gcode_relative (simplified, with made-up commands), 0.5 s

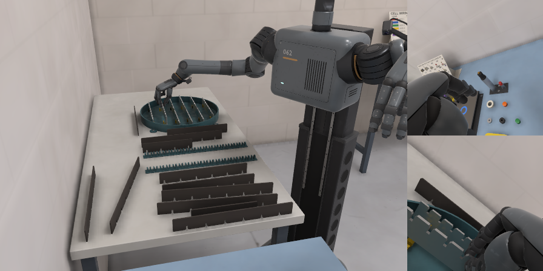R 174 -767 79, 17 -8 -98, 87 -46 18, 0, tips 16 39 123, 24 54 125, 6 53 125, -14 43 56. L 469 414 455, 0 1 -100, -100 -9 -1, 96, tips 17 13 122, 29 -106 123, 6 -107 125, -18 -107 121. Base. Camera 1161 634 725, -60 -67 -44, -74 67 0

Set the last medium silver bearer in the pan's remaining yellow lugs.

T1 G91 G1 X0.4 Y-0.7 Z-11.6 A0.0 B0.0 C0.0 S0.1
